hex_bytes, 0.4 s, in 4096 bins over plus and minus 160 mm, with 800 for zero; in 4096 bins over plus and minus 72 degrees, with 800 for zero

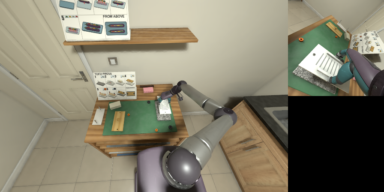R 183 785 560, 1 100 2, -100 1 -6, 72, tips 16 4 125, 23 91 126, 6 91 125, -10 43 56, -22 42 51. Base. Camera 928, 0 77 63, 100 0 0

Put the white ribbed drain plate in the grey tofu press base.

7F17FB8537FF80F8006847F37F4800800800800800800800800800800800800800800800800
